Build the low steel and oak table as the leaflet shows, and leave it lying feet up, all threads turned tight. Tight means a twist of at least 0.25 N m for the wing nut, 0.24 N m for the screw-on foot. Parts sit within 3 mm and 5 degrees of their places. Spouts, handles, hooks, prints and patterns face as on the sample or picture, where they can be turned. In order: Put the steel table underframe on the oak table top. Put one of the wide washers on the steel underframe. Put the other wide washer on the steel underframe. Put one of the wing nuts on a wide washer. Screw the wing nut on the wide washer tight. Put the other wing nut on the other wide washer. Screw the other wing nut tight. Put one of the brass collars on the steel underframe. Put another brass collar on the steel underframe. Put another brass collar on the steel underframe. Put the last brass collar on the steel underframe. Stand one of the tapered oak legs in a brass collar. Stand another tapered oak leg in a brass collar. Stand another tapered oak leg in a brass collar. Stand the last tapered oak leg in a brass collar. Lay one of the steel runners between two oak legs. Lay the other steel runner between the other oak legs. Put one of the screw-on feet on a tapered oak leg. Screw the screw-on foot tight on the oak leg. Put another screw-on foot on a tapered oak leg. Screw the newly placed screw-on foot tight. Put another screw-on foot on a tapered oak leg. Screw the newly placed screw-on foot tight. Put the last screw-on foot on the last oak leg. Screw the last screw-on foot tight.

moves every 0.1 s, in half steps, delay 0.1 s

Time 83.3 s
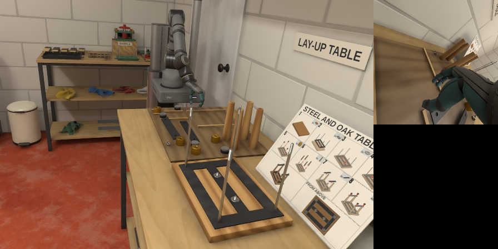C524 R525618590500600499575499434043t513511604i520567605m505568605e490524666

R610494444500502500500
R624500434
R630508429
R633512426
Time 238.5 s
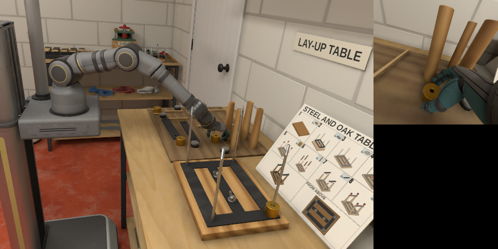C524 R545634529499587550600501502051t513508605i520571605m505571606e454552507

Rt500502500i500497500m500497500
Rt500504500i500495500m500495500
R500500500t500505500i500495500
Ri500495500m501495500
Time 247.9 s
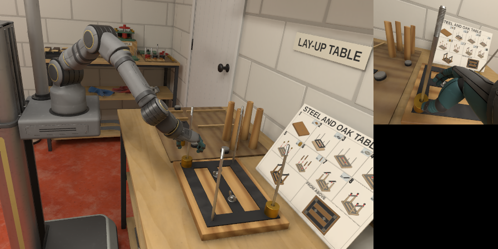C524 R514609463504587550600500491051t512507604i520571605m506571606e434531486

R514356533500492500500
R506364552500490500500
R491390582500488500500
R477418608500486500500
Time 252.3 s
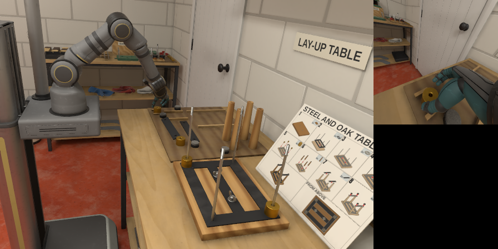C524 R475630601464586535569500572051t512507604i520571605m506571606e442529530

R500532497
hold
hold
Rt500503500i500497500m500497500
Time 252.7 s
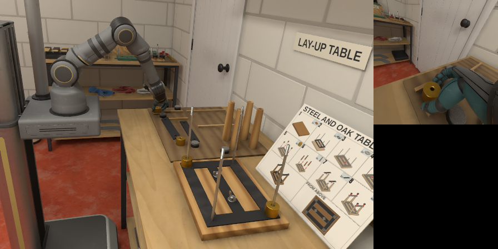C524 R475634601464586535569500572051t512507604i520571605m506571606e444532529

Rt500505500i500495500m500495500
Rt500505500i500495500m500495500
Rt500505500i500495500m500494500
Rt500504500i500495500m500494500
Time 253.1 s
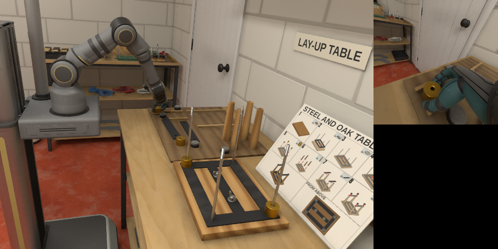C524 R475634601464586535569500572041t513512605i520566605m506566606e444532529

Rt500504500i500495500m500494500
Rt500504500i500495500m500494500
Rt500504500i500498500m500499499
Rt500507499i500497499m500496498
Rt501515497i499494499m499493497
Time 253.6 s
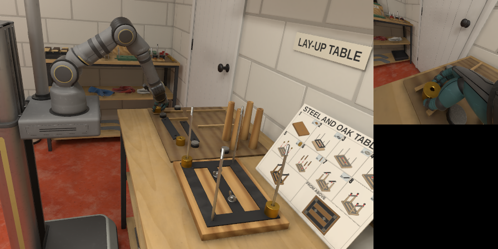C524 R475634601464586535569500572033t513516604i520561605m506561605e444532529

Rt501518496i499492498m499491497
Rt501513497i499494499m500493498
Rt501514497i499493499m500492498
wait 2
R501480498
R501462496500502500500
R491442479500510500500t501515497i500492498m500491498e458448491
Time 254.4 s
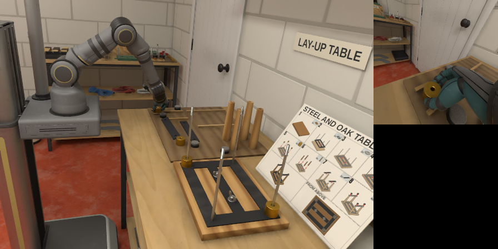C524 R475633601464587535569500572032t512516604i519561605m505561605e443531529

R485432456500520500500t501514497i500493498m500492498
R489428420500526500500t502516496i499492498m500491497
R499428392500528500500t502519496i499492498m500490497
R510430373500526500500t502521495i499491498m500489497
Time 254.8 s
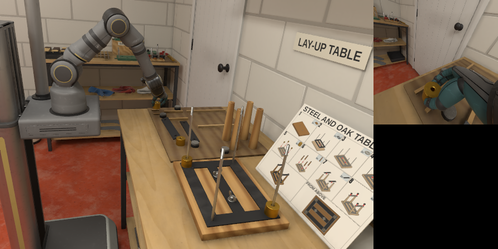C524 R474623594468587538576500565032t512516604i520560605m505561605e433520525

R515434364500524500500
R521436361500524500500
R522436359500522500500
R523436360500522503500
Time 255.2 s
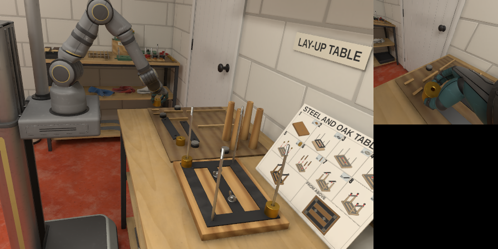C524 R476613573474587542584499554031t512516604i520560605m506561606e421512519

R525436359500522503500
R525438359499522502500
R525438359499522502500
R526438360500520500500
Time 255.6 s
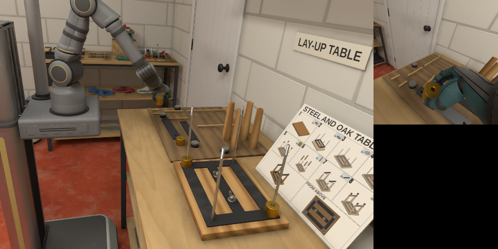C524 R480603552478587545590500543031t512516604i520560605m506561606e412508515

R526438360500520500500
R528438359500520500500
R526438360499520502500
R526438360499522502500
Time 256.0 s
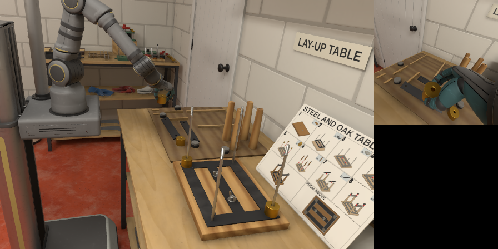C524 R485594530484586548594500533031t512516604i520560605m506561606e408508513

R526440360499522502500t503520495m499489496
R526440360500522500500
R526440360500520500500
R526442360500520500500
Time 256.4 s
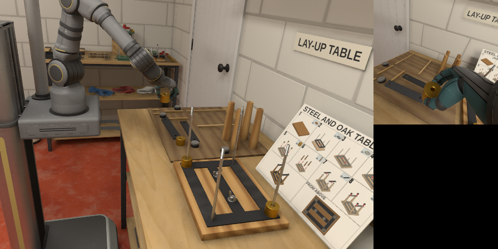C524 R489584508489586549598500522031t513516604i520560605m505560605e409508509

R526442360500522500500
R528444361500522500500
R528444361500522500500
R529446360500522500500
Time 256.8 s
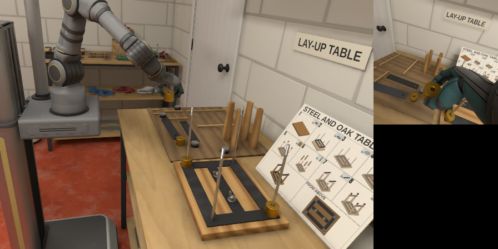C524 R494575486494586550599500511031t513516604i520560605m505560605e414511504

R528450361500522500500
R526458367500522500500
R522468380500522500500
R519486409500520500500
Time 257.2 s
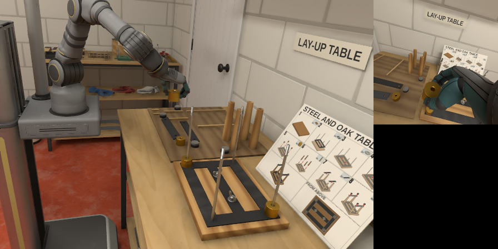C524 R498568465500586551600501499031t513516604i520560605m505560605e421517495

R514502436498516499500
R508508465
hold
hold
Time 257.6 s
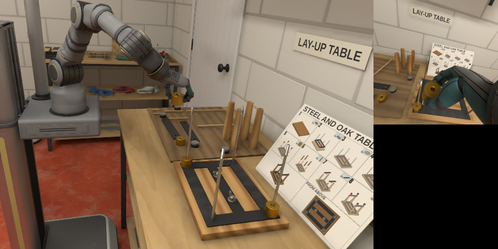C524 R500568455504586550600500491031t513516604i520560605m505560605e423520491

hold
R502500501
hold
B500499500
B502493500
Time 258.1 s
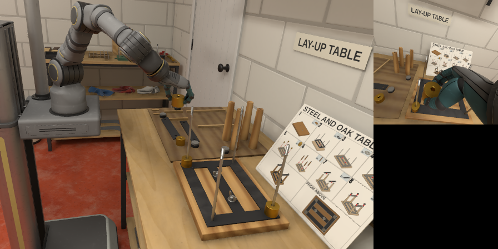C524 R501568454505587550600500490031t513516604i520560605m505560605e423520491

B504482500
B507468500
B510456501
R502500494502500501500 B512447501
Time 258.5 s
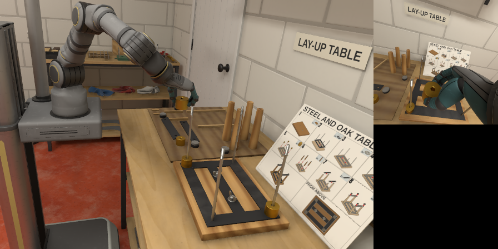C524 R506568444505587550600500491031t513516604i520560605m505560605e429520481

B513441501
R501498498 B514437500
B514436501
B513439501
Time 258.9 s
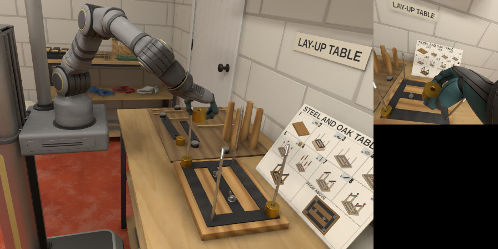C524 R519568421504586550600500491031t513516604i520560605m505560605e442520458

B512446501
B510455500
B508466500
B505478500
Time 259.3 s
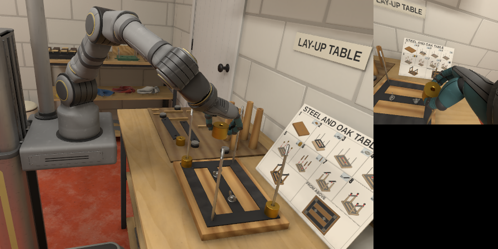C524 R529569403504586550600501491031t513516604i520560605m505560605e452520440

hold
hold
hold
hold
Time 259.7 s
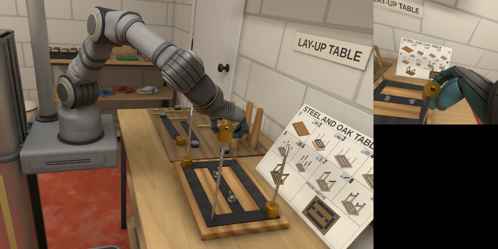C524 R530568402504586550600500491031t513516604i520560605m505560605e453520438

hold
hold
hold
R500508494497500500500
R500520487494500498500
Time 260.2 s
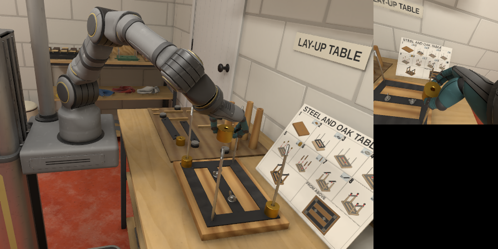C524 R530568401504586550600500491031t513516604i520560605m505560605e453520438

R500526487
R499528492
R500524497
R501522498
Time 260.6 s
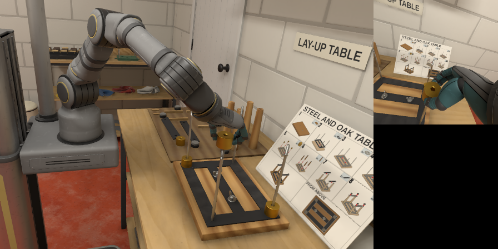C524 R530573400505587548600499491031t513516604i520560605m505560605e454521437

R500516500
hold
hold
hold
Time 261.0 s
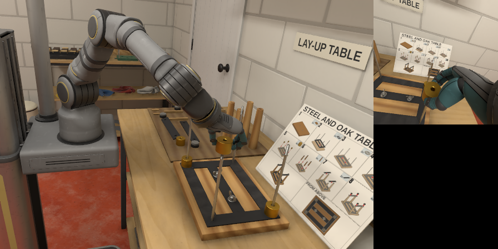C524 R530575400505587548600499491031t513516604i520560605m505560605e454521437

hold
R500516500
R500536500
R502568501
R502592501
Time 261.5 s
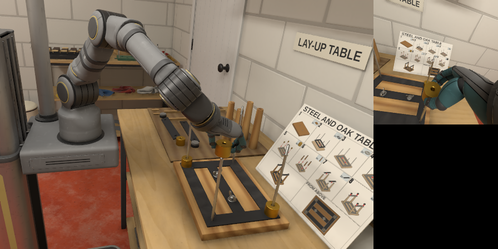C524 R530580399505588548600499491031t513516604i520560605m505560605e454522436

R502616501
R500632500
R500642500
R500644500t501521495i498490498m500490497
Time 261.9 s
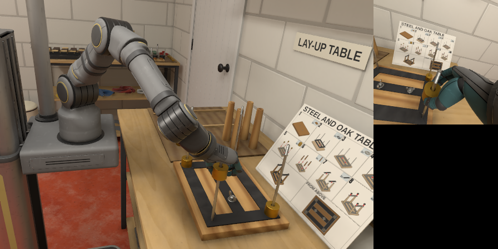C524 R530599399505587548600499491031t513516604i520560605m505560605e458527432

R499638502
R499626502
R499604502
R500580500
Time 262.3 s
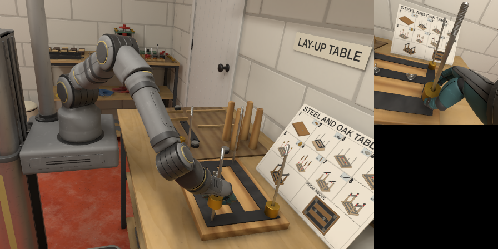C524 R530620400505587548600499491031t512516604i519560605m505561605e462536427

R500556500
R500540500
R500526500
R502518501t501516497i499493499m500492498
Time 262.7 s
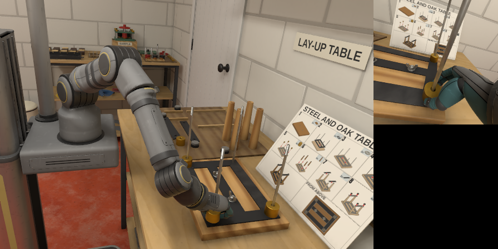C524 R530628399505587548600499491031t512516604i519560605m505561605e463540425

Rt500505499i500498499m500497499
Rt500499500i500501500m500501500
Rt500499500i500501500
Rt500498500i500502500m500502500
Rt500498500i500502500m500502500
Rt500495500i500506500m500507500
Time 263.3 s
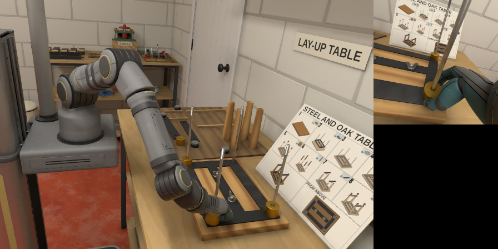C524 R530630399505588548600499491037t512514604i519563605m505563606e464541424

Rt500495500i500506500
hold
Rt500499500
R500500500
hold
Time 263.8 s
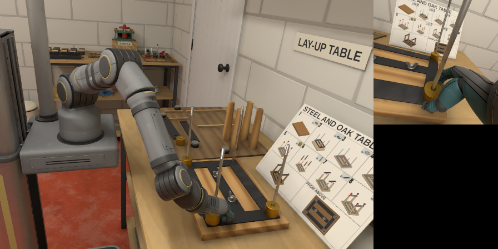C524 R530630399505588548600499491047t512510604i520569605m505569606e464541424

hold
R500484494
R499464486t501498500i500502500m500502499
R498434472500498500500
R498410465500494500500m500502500
R500386466500482500500t500499500
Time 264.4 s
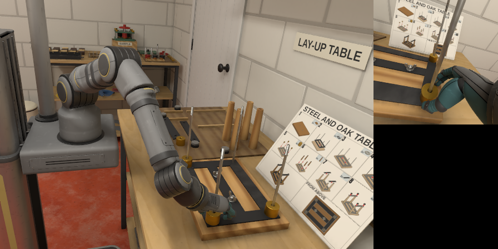C524 R530624397505588548600499491050t513508605i520570605m505571605e462539425

R503368474500470500500
R504358483500458500500
R505354491502452501500
R504358508502450501500
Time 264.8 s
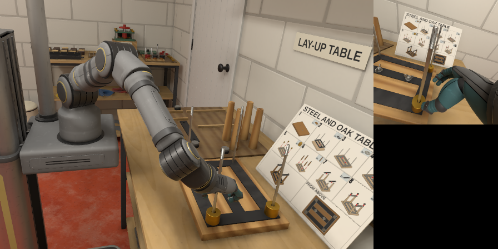C524 R530603393498588548600499507051t513508605i520571605m505572605e461538424

R501366530500448503500
R495382561502450501500
R491400592502450501500
R489420616502454501500
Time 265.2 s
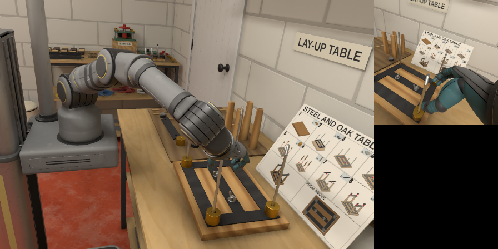C524 R530583397484587546594499534051t513508605i520571605m505572605e463539424

R486438632500458500500e496424573
R484454641500462500500
R480464645500466500500
R480472648502468501500
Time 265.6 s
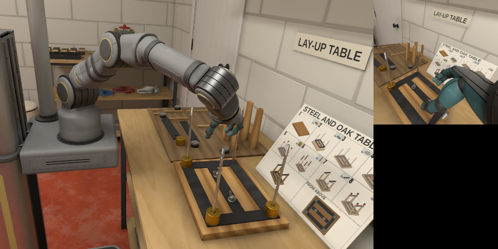C524 R527573417474587541584499554051t513508605i520571605m505572605e461527436

R480478648502470501500
R480484648502472501500
R480490648502472501500
R479494649502474501500
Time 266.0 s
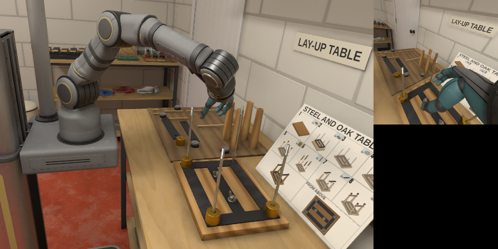C524 R524570440468587537574499567051t513508605i520571605m505572605e456518447

R480498651500474500500
R479502649500474500500
R479506649500474500500
R479512647502474501500
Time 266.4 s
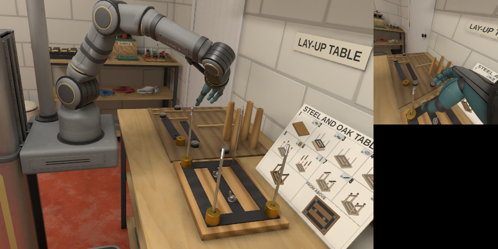C524 R520570463463587532564500577051t513508605i520571605m505572605e452514455

R479520647500472500500
R478530644500470500500
R477540643500468500500
R476554637502466501500
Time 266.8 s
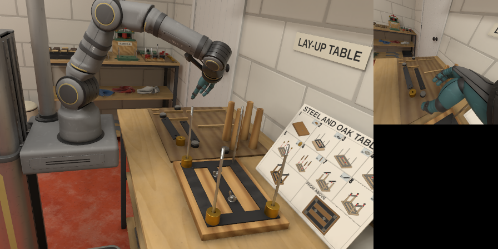C524 R517573486458587525551500586051t513508605i520571605m505572605e451513460

R476568628502466501500
R476586616500464500500
R476602603500464500500
R479616584500462500500
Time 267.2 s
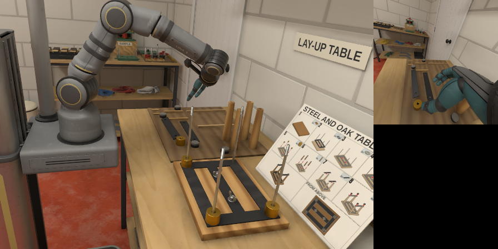C524 R513584506453587517534500594051t513508605i520571605m505572605e458516465

R480626567500464500500
R483636545500464500500
R484640528500466500500
R486634514500470500500
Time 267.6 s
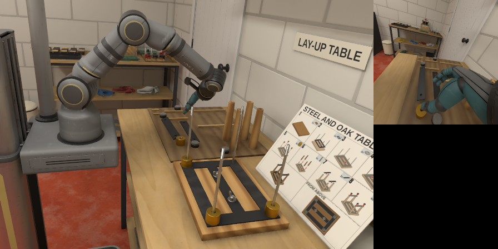C524 R509604516450587507514500599051t513508605i520571605m505572605e469526468

R488620505501474498500
R493596499501480498500
R494570498501486498500
R497542497500492500500
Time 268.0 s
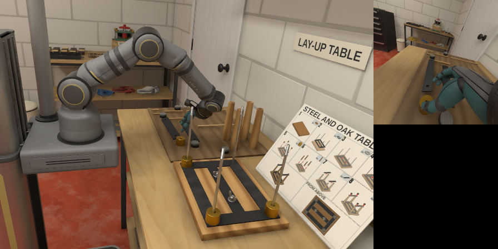C524 R508623517450587500500500600051t513508605i520571605m505572605e477536470

hold
hold
hold
hold
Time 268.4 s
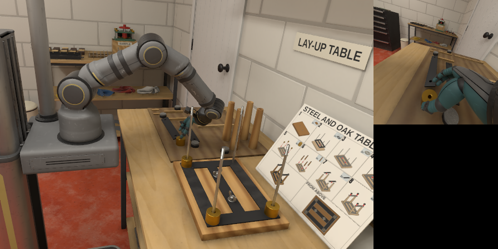C524 R507626517450587499498500600051t513508605i520571605m505572605e478537470

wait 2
R501516498
R500532497e511518509
R500544497
R501544498
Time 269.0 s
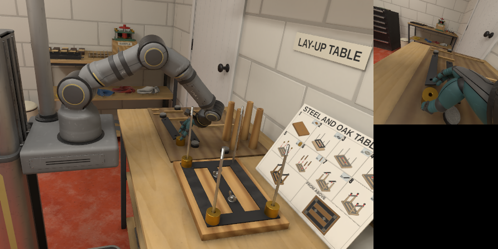C524 R507630517450587499498500600051t513508605i520571605m505572605e479539471

R501532498
hold
hold
Rt500503500i500497500m500497500
